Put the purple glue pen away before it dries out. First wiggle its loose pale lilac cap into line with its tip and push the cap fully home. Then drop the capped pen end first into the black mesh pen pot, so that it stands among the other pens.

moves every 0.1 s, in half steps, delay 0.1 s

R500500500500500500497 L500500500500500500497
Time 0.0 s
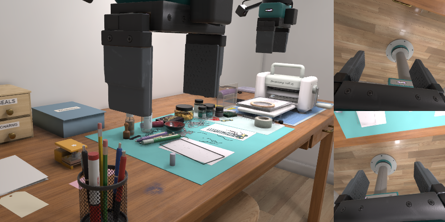C514 R567507442500600500562500579094 L501515316500600500561500579094

R496506507503496499500 L501504517
R487516516507488500495 L503512543500500500495
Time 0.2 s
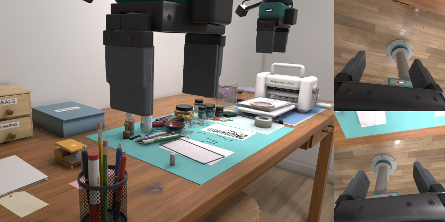C514 R566507442500600501561500579091 L501515316500600500561500579091

R479526525512480500500 L504520567502500501500
R472532532514474500496 L505524587502500501495
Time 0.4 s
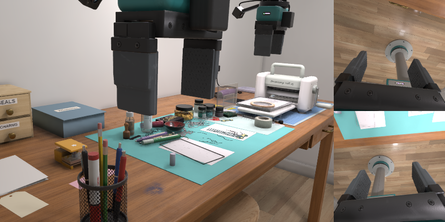C514 R565509444500600504557497582087 L501517322500600500561500579086

R469536537516472501500 L505528599501500503500
R469536537518472502495 L507528600501500503495
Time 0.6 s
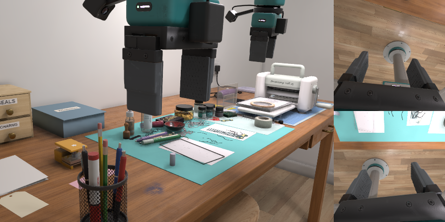C514 R561513448499600509548492587083 L502519332500600501561500579081

R470534535518472502500 L508526598503500502500
R470536535518472502496 L507528600503500502496
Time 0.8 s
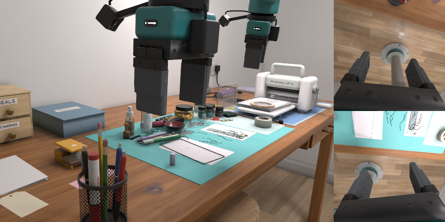C514 R558516452497599516538486591078 L502522343499600501561500579076

R470536535518472502500 L505528599
R470536535516472501496 L505528599502500501495
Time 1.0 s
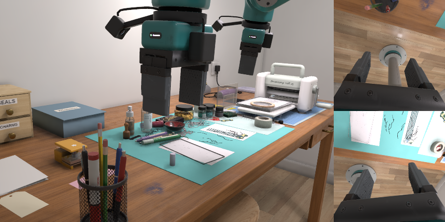C514 R555520456495597522529480594074 L503526354498600502561500579072

R470534535516472501500 L506526597
R467534536518472502495 L507526600502500504495
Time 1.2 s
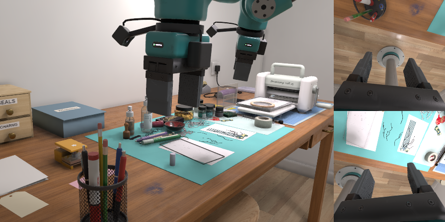C514 R551524460492596527519475595070 L503528364498600502561500579067

R467534536518470502500 L507528600
R470536535518472502496 L507528600502500501495
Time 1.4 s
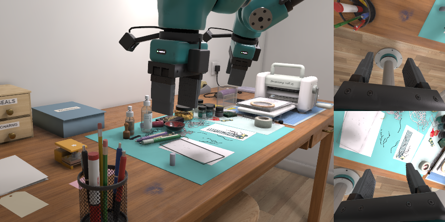C514 R548528464489594532508469595065 L504531376496600502561500579062

R468536534518472502500 L505528599503502502500
R468534534518472502495 L506528597503502502495
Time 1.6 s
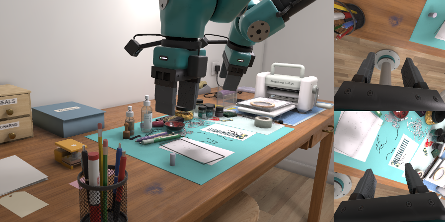C514 R545532468485592537498463593061 L505534386496600503561500579057

R467534536518472502500 L507528600
R469534537516472501496 L507528600501500503495
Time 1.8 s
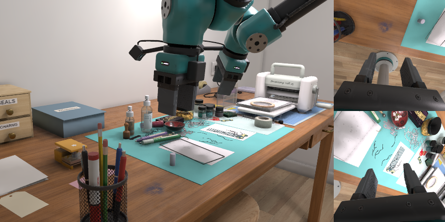C514 R541536472480589541489456589056 L505537397496600504561500579052

R468536534516472501500 L504530596
R468534534518472502495 L506530594503500502500
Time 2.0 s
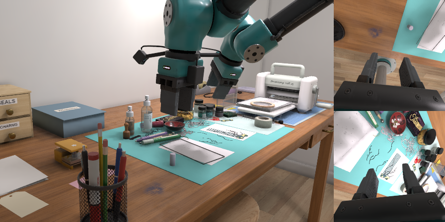C514 R537539475476587544479451585052 L506540408495600504561500579047

R468534534518472502500 L505538580503500502500
R467534533518470502496 L505548563
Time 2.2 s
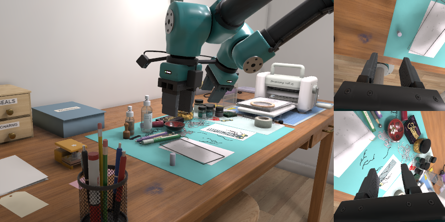C514 R534543479471583547470446579047 L507544418494600505561500579047

R468534534518472502500 L502564542502500504500
R468534534518472502497 L500574522502500504497
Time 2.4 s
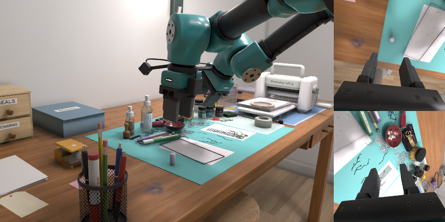C514 R530547483465580549462441571043 L507550424494600505561500579047

R470532531516474501500 L500572507
R475526527513478502500 L499564502502500501500
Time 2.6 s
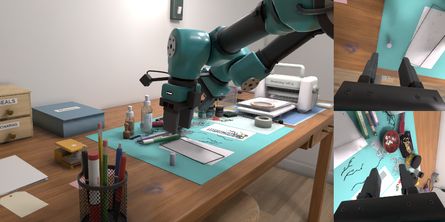C514 R527551486460577550455436563040 L507558426492600505561500579044

R484514518509486501500 L498540499
L500516500
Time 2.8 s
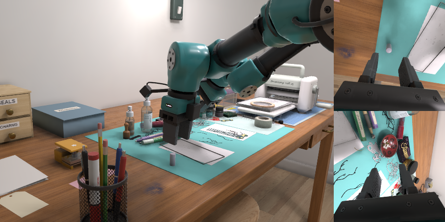C514 R524553489456575550451434556040 L507565426492599506561500579044

hold
L500500500
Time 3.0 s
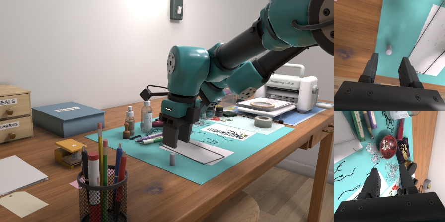C514 R524553489456574550450433555040 L507565426492599506561500579044

R500500500 L500500500500500500494
L498508499
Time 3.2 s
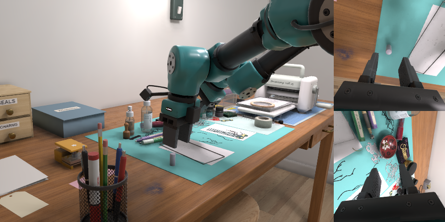C514 R524553489456574550450433555040 L507565426492599506561500579044

L497522501500500500488
L496536502
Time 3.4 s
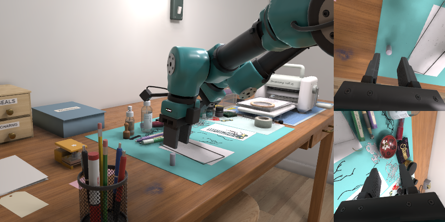C514 R524553489456574550450433555040 L507567426492599506561500579034

L495542504
L493540503
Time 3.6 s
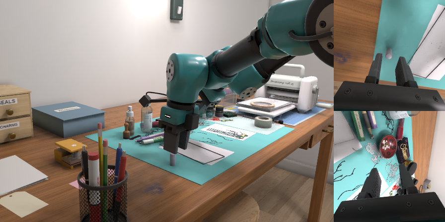C514 R524553489456574550451433555040 L506571426492599506561500579030

L496534502
L499522502
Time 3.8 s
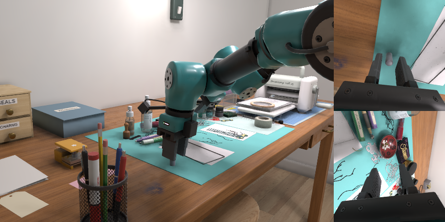C514 R524553489456574550451433555040 L506575426492599506561500579030

hold
hold
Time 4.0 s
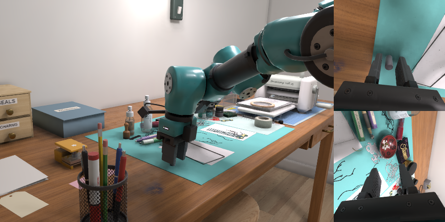C514 R524553489456574550451433555040 L506577426492599506561500579030

L500500500500500500478
hold
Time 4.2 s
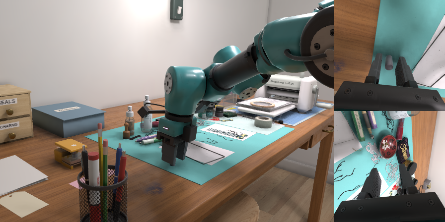C514 R524553489456574550451433555040 L506577426492599506561500579030

hold
hold
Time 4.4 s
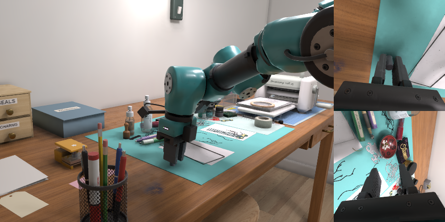C514 R524553489456574550451433555040 L506577426492599506561500579014

hold
hold
L500500500500500500494
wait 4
R487506494 L502480501506500494500
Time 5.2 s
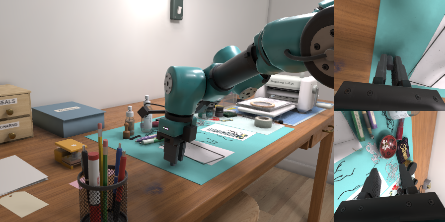C514 R524553489456574550451433555040 L506577426492599506561500579014

R475510486500500500497 L502458501513500487500
R465516480 L498438496518500480500
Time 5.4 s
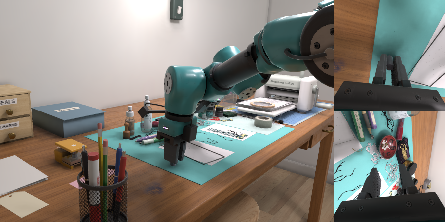C514 R523554489456574550451433555040 L506576427493599508561498579014

R461518479 L495430492520500477500
R458520477 L490422489522500474500
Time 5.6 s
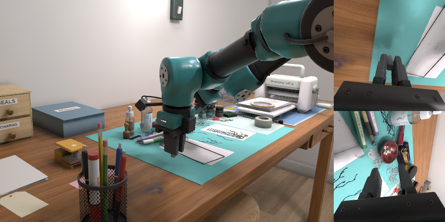C514 R519555487456574550451433555037 L506569426500599514561489579014

R456518476 L488422485522500474500
R456520476 L488420482522500474500
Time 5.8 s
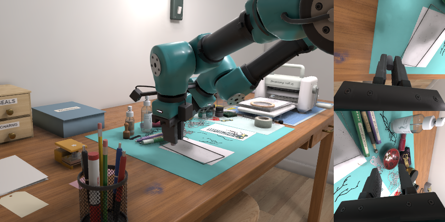C514 R515558484456574550450433555037 L505561425509597522559477577014

R458520477500500500496 L488418482522500474500
R459520478 L486420484522502474500
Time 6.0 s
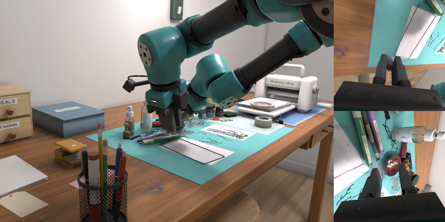C514 R510560482456574550451433556037 L504552424518594530556465575014

R463520480 L486420484522502474500
R470524483 L485420483522500474500
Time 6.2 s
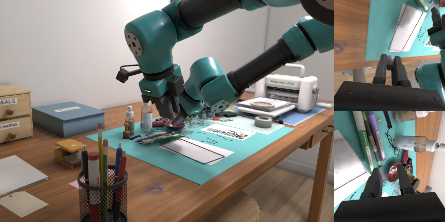C514 R505562479456574550450433556033 L502543422527589538553454571014

R478524483 L486422484521500475500
R484522487 L488430485519500479500
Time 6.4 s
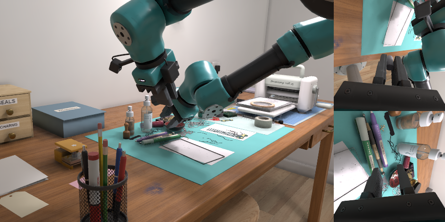C514 R502564477456575550450433556033 L501535420535582545548443567014

R489516491 L492448487514500483500
L495470492509500489500
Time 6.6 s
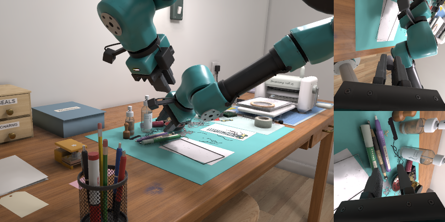C514 R500567476456574550450433556033 L499527418541576551543435563014

R498504499
hold
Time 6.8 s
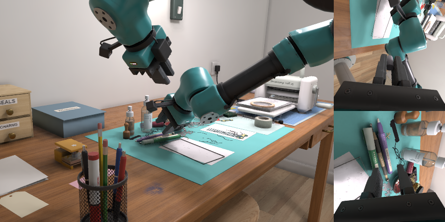C514 R500568475456574550451433556033 L499523417544572553540431560014

hold
R492500505502502504474
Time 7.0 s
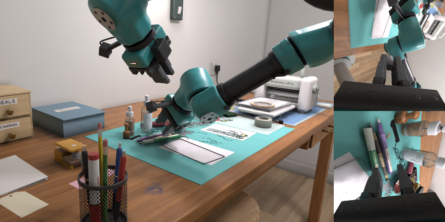C514 R499568475456574550450433556033 L499523417545572554540430560014

R485500509506502506500
R480506516509500508500
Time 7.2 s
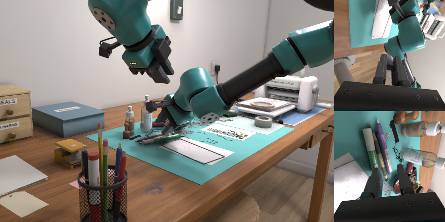C514 R499568476455574551452432555029 L499523417545572554540430560014

R479508522511500509500
R476518525511500509500
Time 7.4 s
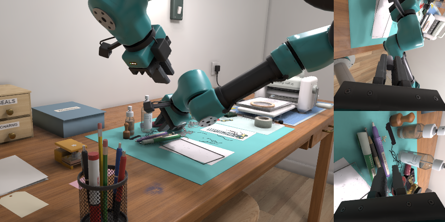C514 R497568477453571553454429553011 L499523417544572554540430560014

R478518524511500509500
R482524520
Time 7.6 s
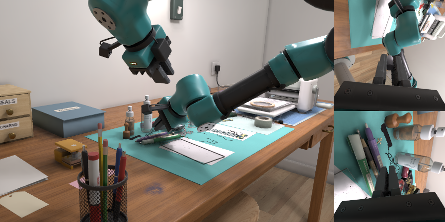C514 R494570480451567556456426550004 L499523417544572554540430560014

R484522518505500503500
R487520513
